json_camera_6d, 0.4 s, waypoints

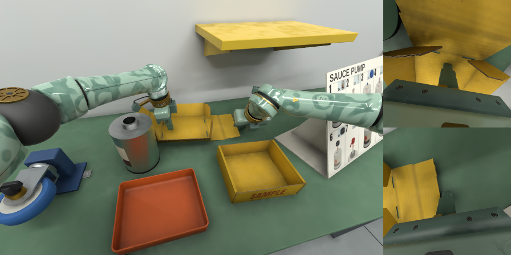R 196 -2 601, -3 33 94, 100 -5 4, 0. L -85 -4 604, 14 67 73, -7 -72 69, 0. Base. Camera 412, 0 -75 -66
{"right": {"position": [0.196, -0.002, 0.601], "rotation": [-0.062, -0.941, 0.331, 0.998, -0.050, 0.044], "gripper": 0.000}, "left": {"position": [-0.085, -0.004, 0.604], "rotation": [-0.987, 0.149, 0.057, -0.070, -0.724, 0.686], "gripper": 0.000}, "base": [0.000, 0.000, 0.000]}

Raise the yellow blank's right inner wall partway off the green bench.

{"right": {"position": [0.182, -0.012, 0.591], "rotation": [-0.002, -0.940, 0.342, 0.989, 0.048, 0.139], "gripper": 0.000}, "left": {"position": [-0.084, -0.002, 0.606], "rotation": [-0.987, 0.151, 0.060, -0.069, -0.722, 0.688], "gripper": 0.000}, "base": [0.000, 0.000, 0.000]}
